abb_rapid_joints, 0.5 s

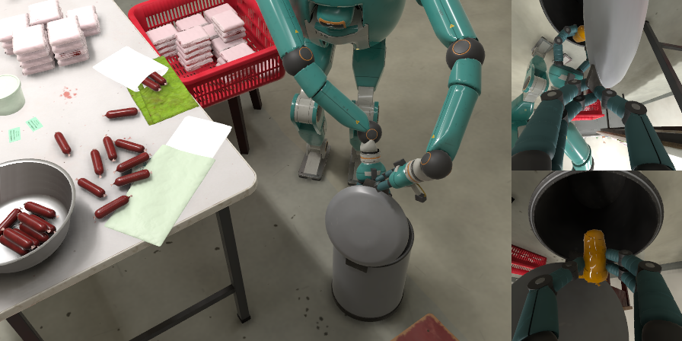R joints 99 -6 -110 41 40 -45 0, 540 185 416, 55 16 -82, -32 95 -3, 28, tips 0 -24 145, 12 19 146, -12 21 147. L joints 105 52 -95 45 -37 79 -35, 595 201 597, -31 -55 -77, 81 -58 8, 0, tips 0 4 145, 12 -13 148, -12 -6 145. Torso joints 263. Camera 1682 236 1848, -63 -23 -74, -25 96 -8
T_ROB_R: MoveAbsJ [99.3,-6.4,-109.8,40.6,39.8,-45.0,-0.5], vmax, fine, tool0;
T_ROB_R: g_MoveTo 27.7;
T_ROB_R: Set_thumb [0.0,-24.4,145.0];
T_ROB_R: Set_index [11.5,19.4,146.3];
T_ROB_R: Set_middle [-11.5,21.4,146.9];
T_ROB_L: MoveAbsJ [105.2,52.4,-94.7,45.1,-36.6,79.2,-35.4], vmax, fine, tool0;
T_ROB_L: g_MoveTo 0.0;
T_ROB_L: Set_thumb [0.0,4.2,145.4];
T_ROB_L: Set_index [11.5,-12.7,148.1];
T_ROB_L: Set_middle [-11.5,-6.1,145.3];
Set_torso [263.1];

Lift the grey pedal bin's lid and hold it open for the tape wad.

T_ROB_R: MoveAbsJ [98.7,-7.6,-109.8,38.2,40.1,-44.0,-1.5], vmax, fine, tool0;
T_ROB_R: g_MoveTo 24.7;
T_ROB_R: Set_thumb [0.0,-33.4,145.0];
T_ROB_R: Set_index [11.5,25.4,146.2];
T_ROB_R: Set_middle [-11.5,27.5,146.9];
T_ROB_L: MoveAbsJ [105.2,52.4,-94.8,45.3,-36.8,79.1,-35.4], vmax, fine, tool0;
T_ROB_L: Set_thumb [0.0,0.2,143.4];
T_ROB_L: Set_index [11.5,7.8,138.5];
T_ROB_L: Set_middle [-11.5,-1.4,143.0];
